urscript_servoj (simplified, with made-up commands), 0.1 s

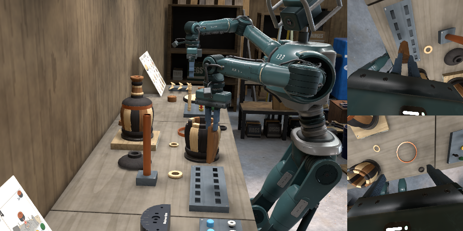R joints 130 47 -122 95 -64 88 -140, 468 -268 308, -1 0 -100, 0 -100 0, 110. L joints 119 74 -113 118 99 -91 -75, 378 335 232, 0 0 -100, 89 -46 0, 16. Torso joints 414. Base. Camera 416 1632 634, 7 -96 -27, -100 -8 2
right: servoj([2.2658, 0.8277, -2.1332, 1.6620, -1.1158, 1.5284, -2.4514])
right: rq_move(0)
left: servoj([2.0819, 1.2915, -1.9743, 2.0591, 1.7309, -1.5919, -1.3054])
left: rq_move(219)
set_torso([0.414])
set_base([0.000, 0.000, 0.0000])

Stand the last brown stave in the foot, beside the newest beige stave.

right: servoj([2.2657, 0.8282, -2.1330, 1.6612, -1.1152, 1.5287, -2.4527])
left: servoj([2.0893, 1.1513, -1.9266, 2.0244, 1.8102, -1.5978, -1.5661])
left: rq_move(255)
